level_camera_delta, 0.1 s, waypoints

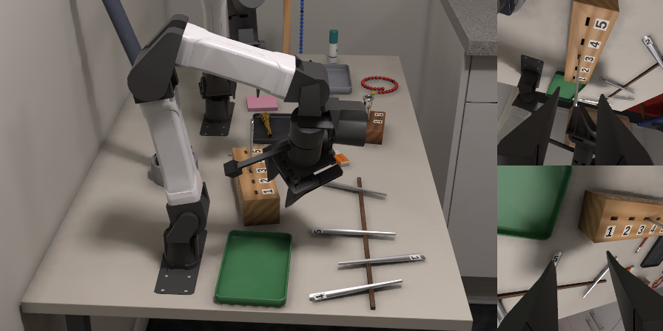R 50 701 1178, -1 87 49, -48 -44 76, 60. L -11 617 1424, 7 87 -49, 99 -1 12, 45. Camera 815, 0 48 88, 100 1 0

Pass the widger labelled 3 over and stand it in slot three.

R499500500501500498500 L499499505498500500500
